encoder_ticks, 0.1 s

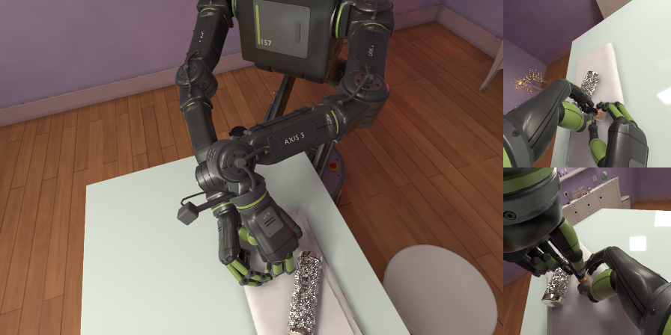R joints 74 -12 -80 32 -92 18 -128, 667 228 50, 0 87 -50, 100 0 0, 23, tips 16 27 124, 24 64 125, 7 66 124, -10 43 56, -22 42 50. L joints 89 15 -81 47 46 -101 94, 666 234 88, 0 0 -100, -39 -92 0, 9, tips 17 -34 123, 24 -59 125, 5 -58 125, -10 -40 59, -21 -40 54. Torso joints 237. Camera 866 345 655, -53 -34 -78, -46 88 -7
2893,1914,1135,2410,1006,2249,589,23,16,27,124,24,64,125,7,66,124,-10,43,56,-22,42,50,3064,2215,1132,2585,2571,902,3113,9,17,-34,123,24,-59,125,5,-58,125,-10,-40,59,-21,-40,54,237

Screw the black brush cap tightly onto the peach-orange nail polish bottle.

2893,1914,1135,2410,1007,2248,588,8,17,53,115,22,51,121,6,56,121,-11,42,56,-21,41,51,3055,2337,1130,2775,2599,1020,2939,0,16,-45,120,23,-52,123,6,-53,122,-10,-40,58,-21,-41,52,237
